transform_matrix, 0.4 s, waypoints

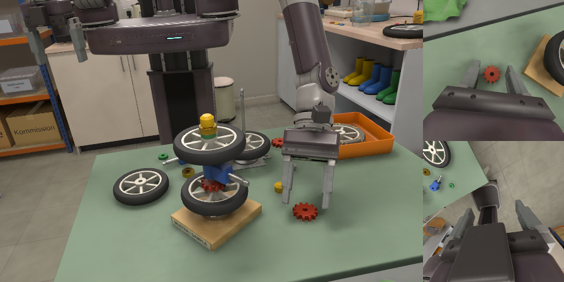R 349 -155 261, 0 0 -100, 0 -100 0, 94. L 587 381 35, 63 -14 -76, -22 -97 -1, 56. Camera 1057 308 394, -88 -16 -45, -13 99 -9
right matrix: 1.000 0.000 -0.002 0.349 0.000 -1.000 -0.002 -0.155 -0.002 0.002 -1.000 0.261; gripper: 0.094
left matrix: 0.741 -0.224 0.633 0.587 -0.174 -0.975 -0.141 0.381 0.648 -0.006 -0.762 0.035; gripper: 0.056

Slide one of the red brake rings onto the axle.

right matrix: 1.000 0.000 -0.001 0.349 0.000 -1.000 -0.001 -0.156 -0.001 0.001 -1.000 0.261
left matrix: 0.741 -0.228 0.632 0.587 -0.176 -0.974 -0.145 0.382 0.648 -0.004 -0.761 0.022
